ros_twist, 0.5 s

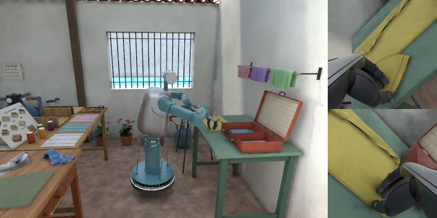R 562 -144 16, 1 0 -100, 100 4 1, 15, tips 15 31 124, 21 62 125, 4 61 125. L 465 151 16, 1 0 -100, -100 -4 -1, 15, tips 15 -32 124, 21 -62 125, 4 -62 125. Base. Camera 44 -1812 682, 4 96 -27, 100 -4 0

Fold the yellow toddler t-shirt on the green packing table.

right_twist: {linear: {x: 0.011, y: 0.001, z: 0.000}, angular: {x: 0.00, y: 0.00, z: 0.00}}
right_gripper: {position: 0.000}
right_thumb: {thumb_x: 0.000, thumb_y: 0.010, thumb_z: 0.000}
right_index: {index_x: 0.000, index_y: -0.016, index_z: 0.001}
right_middle: {middle_x: 0.000, middle_y: -0.013, middle_z: 0.000}
left_twist: {linear: {x: 0.011, y: 0.000, z: 0.000}, angular: {x: 0.00, y: 0.00, z: 0.00}}
left_gripper: {position: 0.000}
left_thumb: {thumb_x: 0.000, thumb_y: -0.012, thumb_z: 0.000}
left_index: {index_x: 0.000, index_y: 0.012, index_z: 0.000}
left_middle: {middle_x: 0.000, middle_y: 0.012, middle_z: 0.000}
cmd_vel: {linear: {x: 0.000, y: 0.000}, angular: {z: 0.000}}
